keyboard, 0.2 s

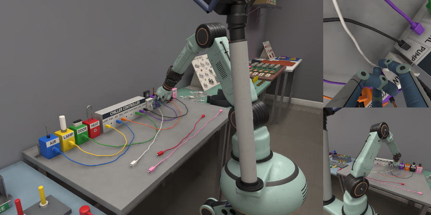R -27 493 1365, -39 88 27, -72 -48 50, 18, tips 0 29 102, 9 6 147, -10 5 147. Base. Camera 1354, 0 34 94, 100 -1 0

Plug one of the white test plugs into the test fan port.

> x5 index -2 -2 0 middle 2 -2 0
